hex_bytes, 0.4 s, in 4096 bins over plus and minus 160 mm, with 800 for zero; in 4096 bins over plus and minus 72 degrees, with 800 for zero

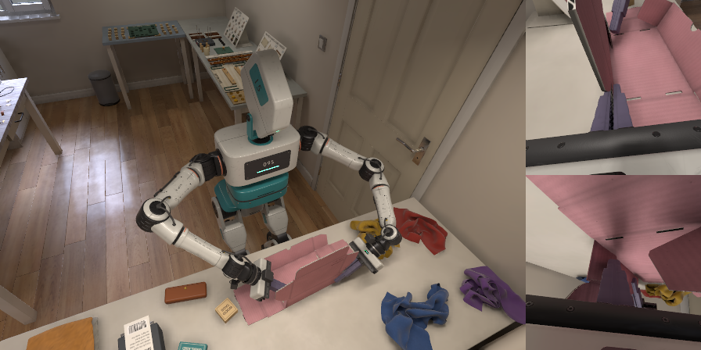R 124 1012 442, 78 62 -6, 8 0 100, 0. L 303 1020 504, -72 60 -35, -44 0 90, 3. Base. Camera 1054, 1 69 72, 100 -2 0

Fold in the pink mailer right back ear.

86B85677E7FC7FC7F7FFF800800800800800800FF5800800800
